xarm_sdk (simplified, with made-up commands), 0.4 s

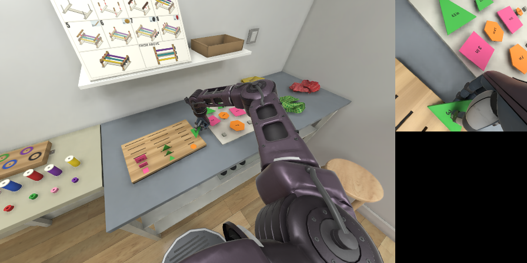R 564 -273 45, -5 47 -88, 9 -88 -47, 2, tips 13 33 103, 19 48 104, 5 47 104, -8 34 52, -17 33 47. Base. Head -28 47. Camera 122 -40 563, 60 -32 -73, -47 -88 0
arm.set_servo_cartesian([564.4, -273.5, 44.7, -152.0, 0.0, 6.0])
arm.set_gripper_position(23)
arm.move_thumb(12.8, 32.9, 103.0)
arm.move_index(19.3, 48.1, 104.4)
arm.move_middle(5.3, 47.3, 104.0)
arm.move_ring(-8.2, 33.9, 52.4)
arm.move_little(-17.3, 32.8, 47.4)
base.move(0.0, 0.0, 0.0)
head.move(-28.0, 46.9)

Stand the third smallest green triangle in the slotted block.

arm.set_servo_cartesian([563.1, -262.9, 61.5, -152.0, 0.1, 6.1])
arm.set_gripper_position(0)
arm.move_thumb(12.8, 37.5, 101.5)
arm.move_index(19.3, 45.5, 103.5)
arm.move_middle(5.4, 43.9, 102.8)
arm.move_ring(-8.2, 33.8, 49.8)
arm.move_little(-17.4, 32.9, 44.6)
base.move(0.0, -0.2, 0.0)
head.move(-28.1, 46.9)
